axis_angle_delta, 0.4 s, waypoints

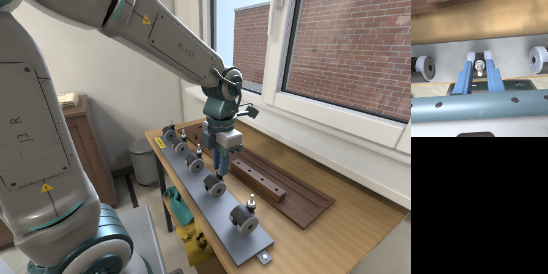R 365 88 97, 0 0 -100, 6 -100 0, 20. Camera 161 -264 407, 37 80 -47, 90 -43 -3

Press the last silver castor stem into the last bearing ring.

position: -0.1 0.0 2.9; rotation: -0.95 -0.31 -0.02 0.5; gripper: 6.0
